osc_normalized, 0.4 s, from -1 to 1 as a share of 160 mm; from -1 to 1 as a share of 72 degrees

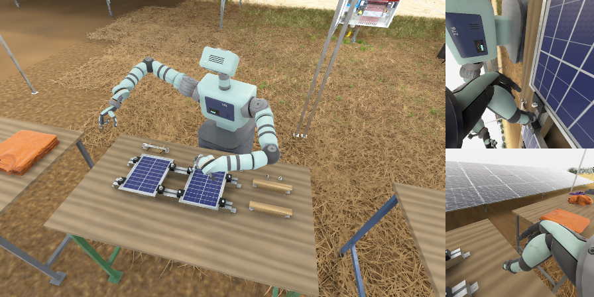R 517 -472 190, 49 50 -71, 71 -70 -1, 35, tips 13 7 105, 13 71 105, 5 36 62. L 465 32 95, 17 -65 -74, 96 26 -1, 35, tips 12 -7 104, 13 -72 106, 5 -37 62. Base. Camera 1089 499 966, -65 -31 -70, -46 89 3

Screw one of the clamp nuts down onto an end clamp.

[-0.001, 0.002, 0.001, 0.000, 0.000, 0.000, 0.14, 0.000, 0.000, 0.000, 0.000, 0.000, 0.000, 0.000, 0.000, 0.000, -0.269, 0.356, 0.070, 0.146, 0.065, 0.086, 0.13, 0.000, 0.000, 0.000, 0.000, 0.000, 0.000, 0.000, 0.000, 0.000, 0.000, 0.000, 0.000]
